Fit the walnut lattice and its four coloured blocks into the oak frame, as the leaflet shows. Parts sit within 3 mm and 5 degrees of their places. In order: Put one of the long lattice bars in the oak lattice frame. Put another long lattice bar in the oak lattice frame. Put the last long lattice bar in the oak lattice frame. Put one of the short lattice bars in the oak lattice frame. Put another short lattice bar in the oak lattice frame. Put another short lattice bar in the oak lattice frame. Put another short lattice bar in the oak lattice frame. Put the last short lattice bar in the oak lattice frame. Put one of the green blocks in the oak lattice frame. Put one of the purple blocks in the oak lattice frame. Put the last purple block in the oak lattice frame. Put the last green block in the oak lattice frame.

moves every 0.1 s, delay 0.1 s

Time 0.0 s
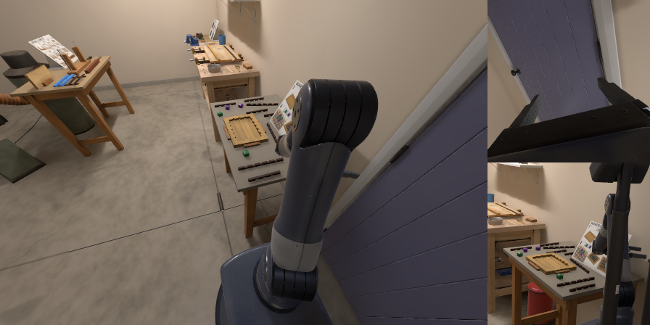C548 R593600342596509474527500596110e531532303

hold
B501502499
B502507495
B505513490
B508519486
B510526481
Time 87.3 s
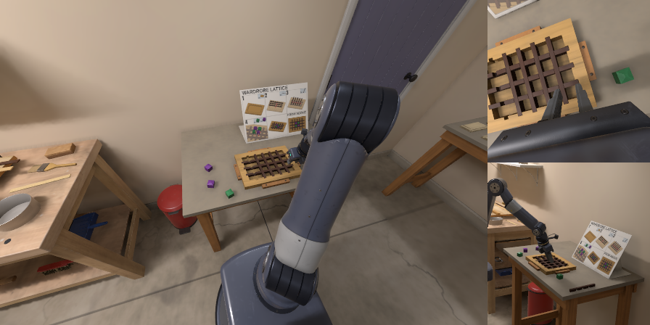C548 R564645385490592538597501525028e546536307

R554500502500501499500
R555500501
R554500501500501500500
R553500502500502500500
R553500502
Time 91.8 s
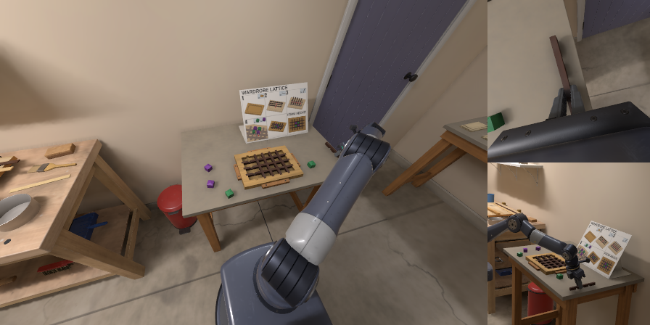C548 R628654411490592537596500528011e581575329

R464470491501500499500
R453477489501500498500
R449486488
R448494487500500499500
R447497487501500499500
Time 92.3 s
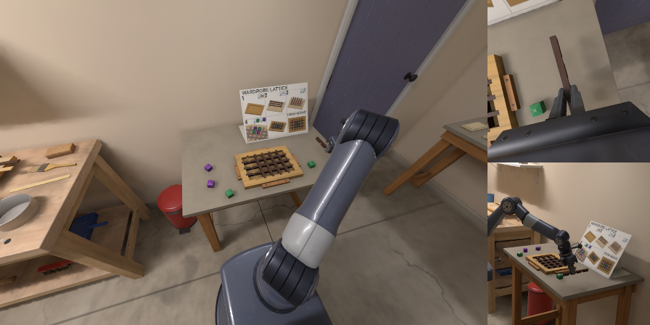C548 R604644405492592538596497527011e565553322

R446498487501500499500
R447498487500500498500
R448499487500500498500
R447499487501500499500
R447499487501500499500
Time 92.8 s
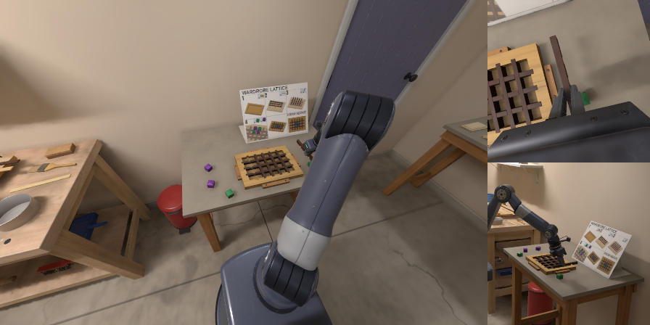C548 R575644398495592539596493527011e549540314

R448499487501500499500
R448499487501500499500
R447499487500500499500
R447499488500500499500
R447499488501500498500
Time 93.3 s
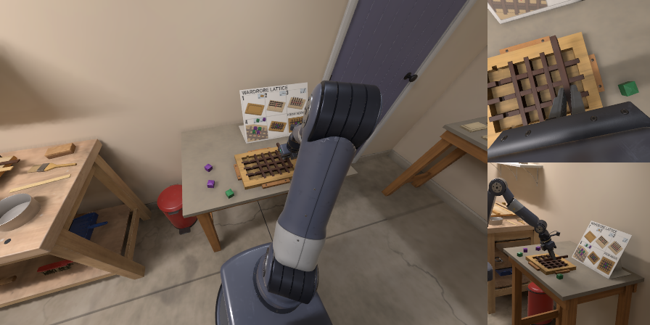C548 R546644391498591541596490526011e535534306

R447499487501500498500
R448500487
R448503487501500499500
R452506488
R462512491500501499500
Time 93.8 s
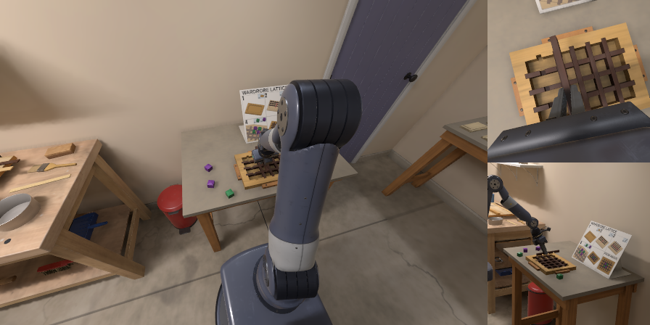C548 R517645384501591543596487526011e523531302

R476517494
R488512497
hold
R500500499
R501500500501500500500
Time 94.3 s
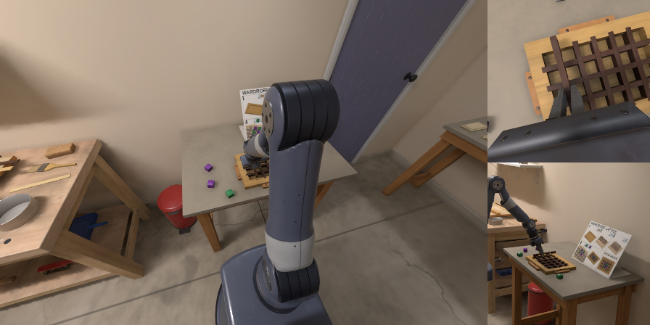C548 R510650382502591542596486525011e520533305

hold
hold
R500499499
hold
R501501499
R501503499
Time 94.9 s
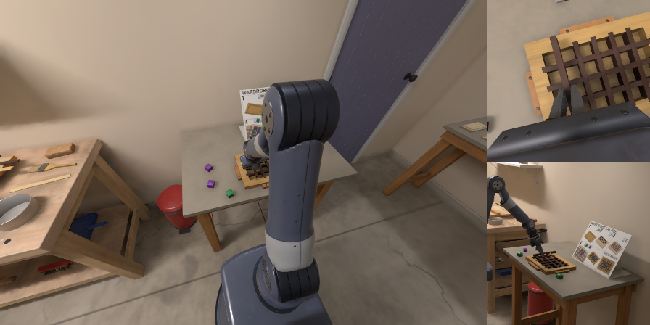C548 R510650382502590543596486525011e520533305

R501505499
R501505499
R501505500
R501505500
R501504498
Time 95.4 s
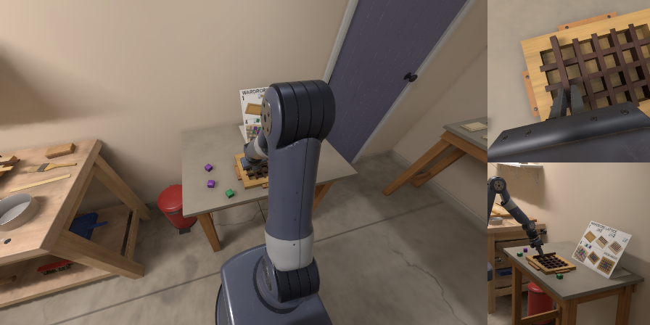C548 R511653382502590543596486525011e520534307

R502502496
R501500496499500500500
R501500498497500500500
R500501498
R498501497
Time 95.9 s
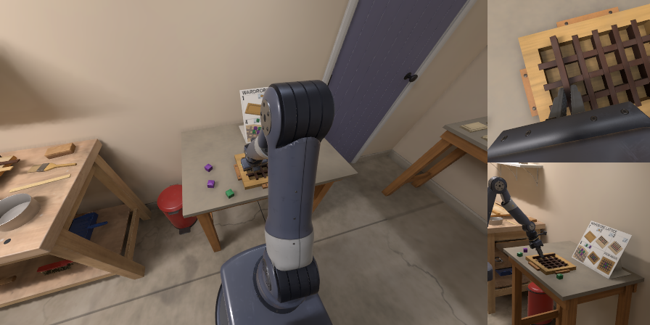C548 R511654381502591541596487526011e520534307

R498502497498500503500
R499503497496500509500
R500504497496500512500
R500506498498500508500
R500507498
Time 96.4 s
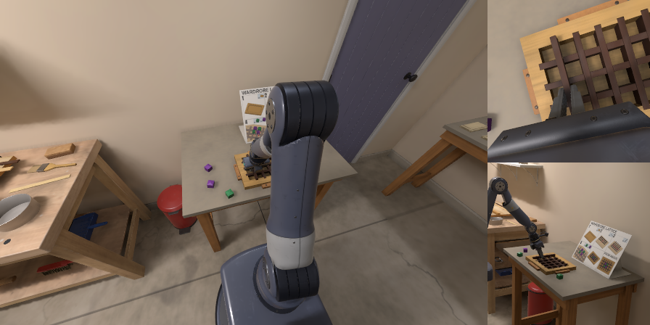C548 R511656381490592537597500526011e522535309

R499506497
R499506497
hold
hold
hold
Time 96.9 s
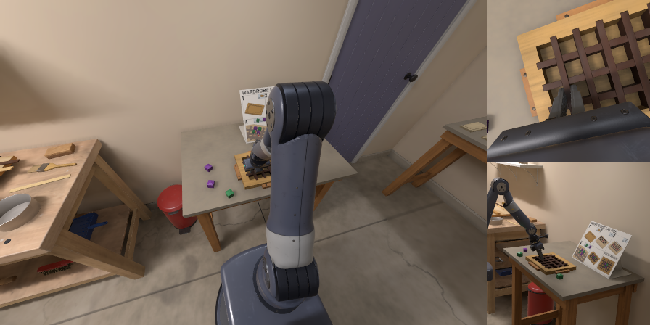C548 R511658381491592538597499526011e522536311

R500499499500500500500
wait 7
R500499499500500500517
hold
hold
R501500500
hold
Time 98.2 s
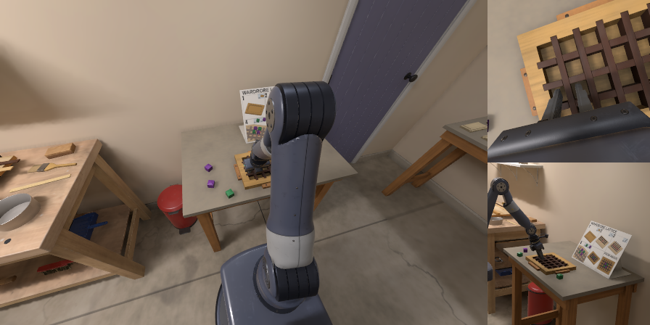C548 R511657381491592538597499526028e522535311

R499490498499499501500
R496476494
R487471483499496500500
R476475470498491499500
R469484462498489499500
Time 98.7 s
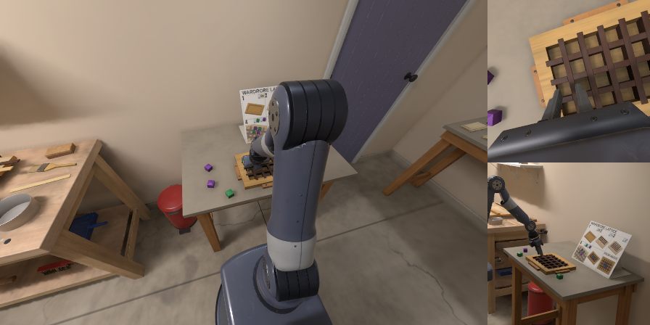C548 R506648376489593535595500531028e522530299

R467492458498488499500
R466498457497487499500
R466500457497487499500
R470500462497489499500
R476501469498491500500
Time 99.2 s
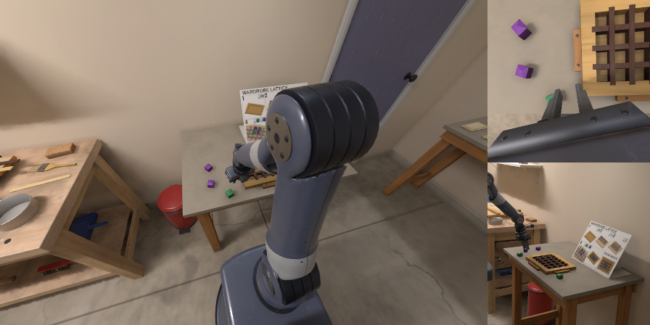C548 R489645353484595528586499552028e520527285

R485501481498494500500
R494500492
hold
hold
hold
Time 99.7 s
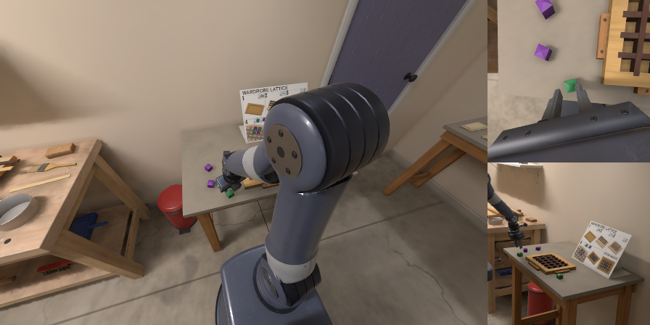C548 R483645346482595525582500558028e519526283

hold
R501500501
R501501501
hold
R501500500
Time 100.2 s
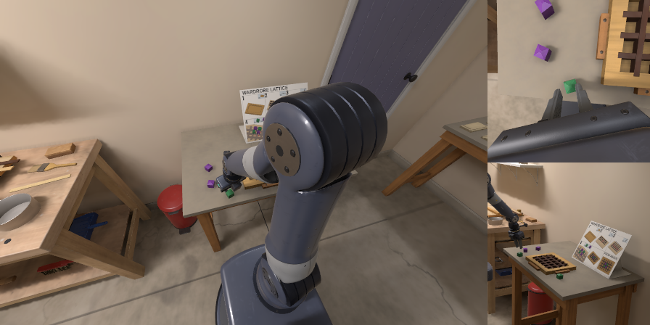C548 R483646347482595525582500558028e519526284

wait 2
R501503500500500500515
R502507500
R502511501500501500500
R500513501
R500515501
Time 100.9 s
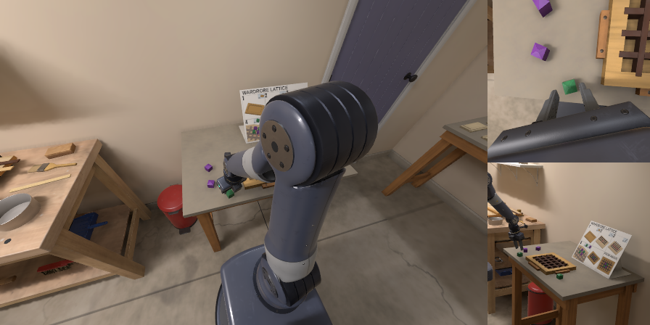C548 R484650347483595525582500557043e517527288

R500515502
R499512502
R499509501
hold
hold
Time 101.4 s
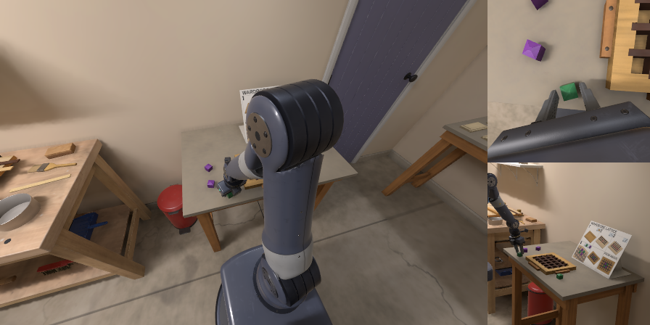C548 R483656348483595525582500557043e514529294

hold
hold
R501500500500500501460
R501500500500500501460
R501500499500500500460
hold
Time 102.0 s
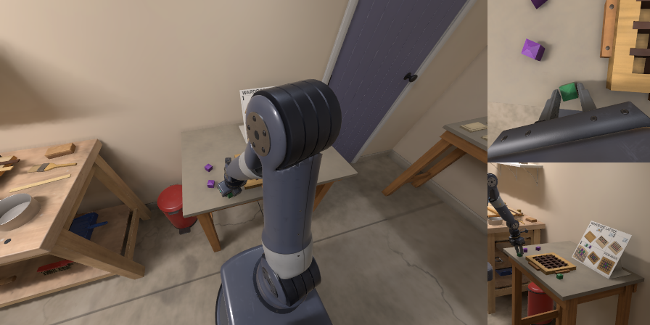C548 R483656348482595525582500557029e514529294

hold
hold
R500498501
R502487502
R505476504501501500500
R514471513501503500500
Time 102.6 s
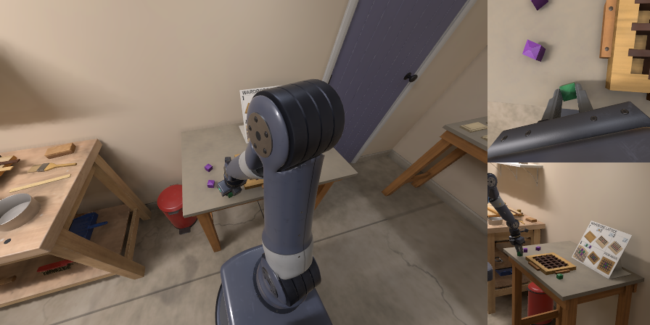C548 R484652348482595525582500557028e517528289

R524472524501505500500
R532479531501506499500
R536487535501507499500
R537494537501507499500
R537498537502507499500
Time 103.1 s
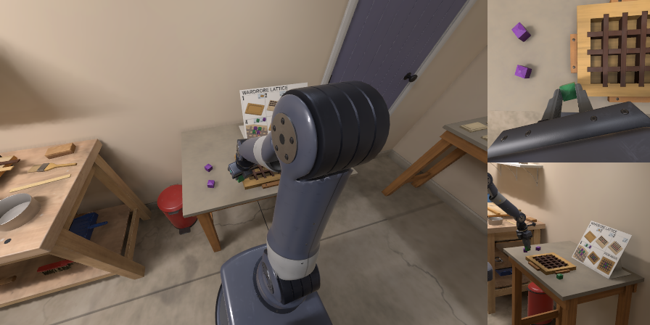C548 R499641363485595529588499548028e523527290

R538499537502507499500
R538500536502508499500
R538501537502508499500
R538501537502507499500
R538502536502507499500
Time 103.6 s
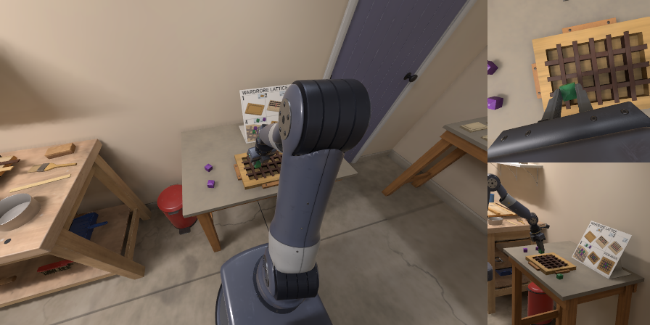C548 R521641386491594533594497534028e527532303

R535505533501507499500
R527511526501505499500
R518515517501504499500
R509510508
hold
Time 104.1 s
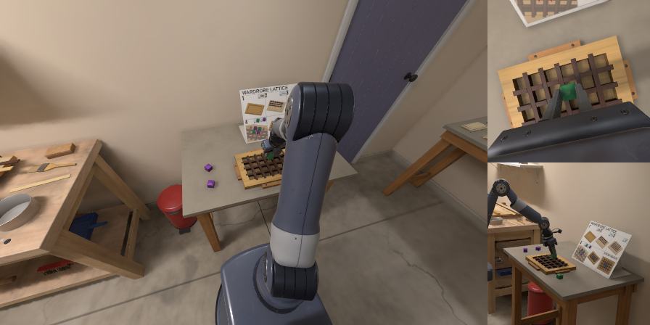C548 R533646398495594535596495526028e531537314

hold
hold
hold
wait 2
R499499499
hold
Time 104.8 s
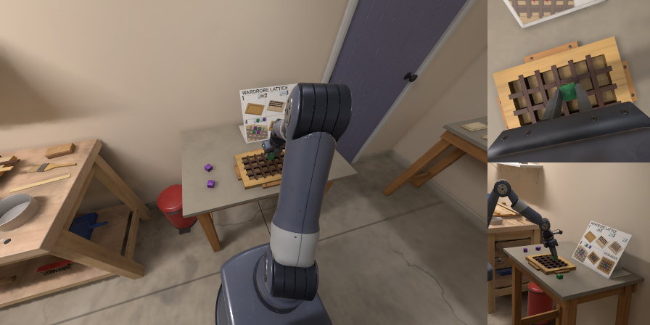C548 R533646398495593535596495526028e531537314

hold
hold
R501501500
R500503500501500500500
R500505499
R500505499
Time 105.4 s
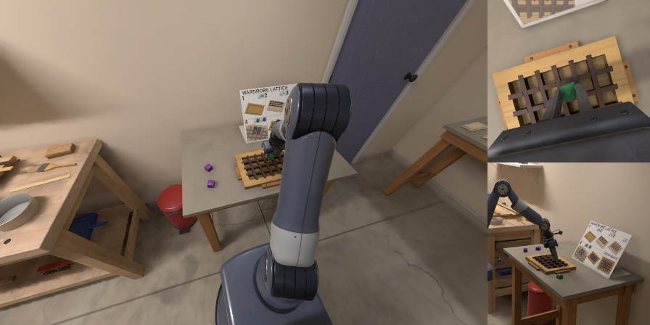C548 R533647398495593536596495526028e531537314

R500505500
R500505500
R500505499
R500504498
R499502497
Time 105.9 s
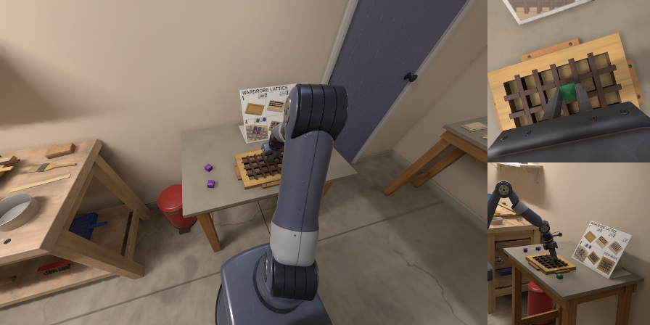C548 R533650398495593536596495526028e531538316

R499502497498500501500
R500503499496500502500
R500505500495500503500
R500506500496500503500
R500506500
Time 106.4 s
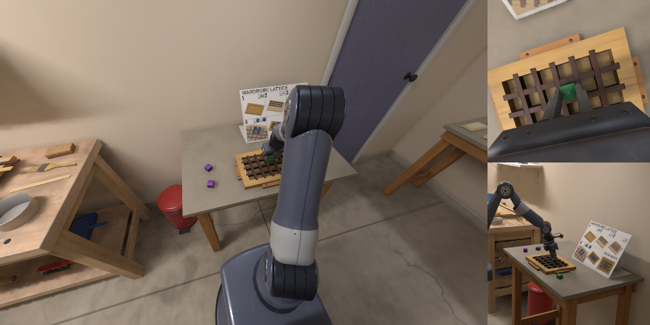C548 R533652398492595530597500526028e532540318

R500505499
R500503499
R500501499
hold
hold
R500500499500500500510
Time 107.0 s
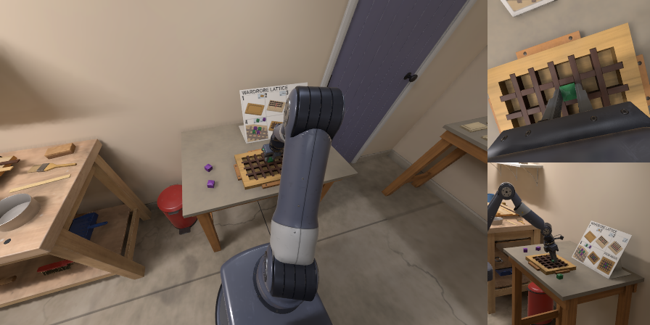C548 R533654398492595530597500526028e532541320

R500500499500500500504
hold
hold
R499495500
R495484499500499500500
R485476498500497500500
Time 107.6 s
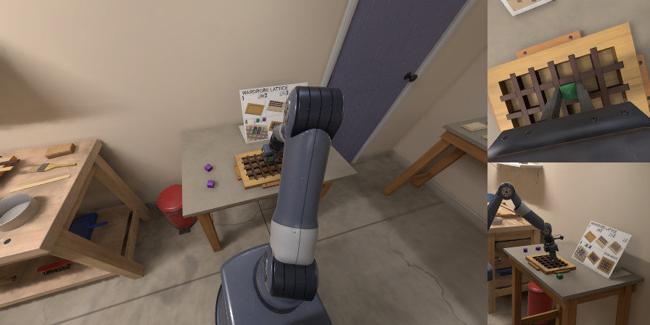C548 R533653398492595530596500526032e532540318

R468480495501493500500
R454488493501491500500
R447494492501490500500
R447498492501489501500
R448499491501489501500
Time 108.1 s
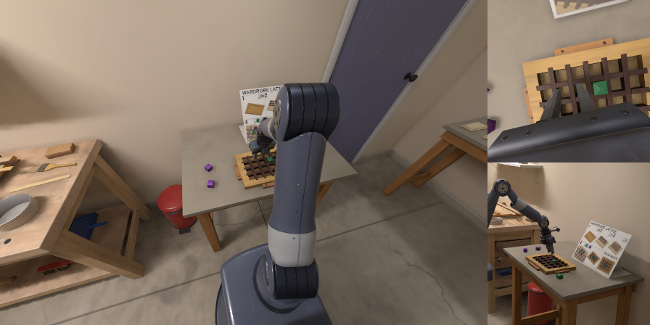C548 R511645395488595530591499540032e523537313

R447499491501489501500
R447500492500489501500
R448500492500489501500
R448499491501489501500
R448499491501489501500
